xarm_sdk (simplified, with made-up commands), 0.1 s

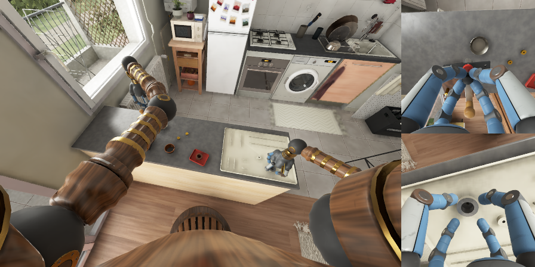R 432 -515 953, -1 0 -100, 95 31 0, 62, tips 0 -41 179, 41 0 179, 0 41 179, -41 0 179. L 852 342 1172, -1 0 -100, 50 -86 0, 17, tips 0 17 178, 17 0 178, 0 -20 179, -19 1 179. Base. Camera 110 -7 1866, 56 -2 -83, -4 -100 0
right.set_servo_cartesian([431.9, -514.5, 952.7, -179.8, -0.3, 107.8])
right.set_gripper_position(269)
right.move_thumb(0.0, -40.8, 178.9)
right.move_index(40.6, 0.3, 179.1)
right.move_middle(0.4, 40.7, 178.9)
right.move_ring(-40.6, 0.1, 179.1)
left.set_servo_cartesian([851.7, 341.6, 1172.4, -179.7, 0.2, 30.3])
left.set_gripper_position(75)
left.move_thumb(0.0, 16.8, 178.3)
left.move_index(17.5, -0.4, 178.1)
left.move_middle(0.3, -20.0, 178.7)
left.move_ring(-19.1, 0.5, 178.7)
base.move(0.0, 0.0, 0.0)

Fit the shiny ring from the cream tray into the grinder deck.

right.set_servo_cartesian([431.9, -514.7, 937.1, -179.8, -0.1, 107.8])
right.set_gripper_position(271)
right.move_thumb(0.0, -41.2, 178.9)
right.move_index(41.0, 0.3, 179.2)
right.move_middle(0.4, 41.1, 179.0)
right.move_ring(-40.4, 0.1, 179.3)
left.set_servo_cartesian([851.6, 341.7, 1173.3, -179.7, 0.2, 30.3])
left.set_gripper_position(10)
left.move_thumb(-2.0, 5.8, 172.3)
left.move_index(0.6, -3.5, 168.3)
left.move_middle(-4.6, 15.0, 152.8)
left.move_ring(10.9, -9.7, 158.6)
